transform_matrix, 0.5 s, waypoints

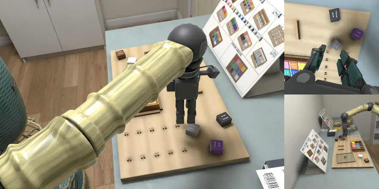R 712 -410 109, 0 1 -100, -36 -93 -1, 46. Camera 499 -866 691, 15 69 -71, 95 -30 -10
matrix: 0.932 -0.362 0.000 0.712 -0.362 -0.932 0.011 -0.410 -0.004 -0.010 -1.000 0.109; gripper: 0.046

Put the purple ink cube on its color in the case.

matrix: 0.884 -0.468 0.003 0.761 -0.468 -0.884 0.004 -0.500 0.001 -0.005 -1.000 0.087
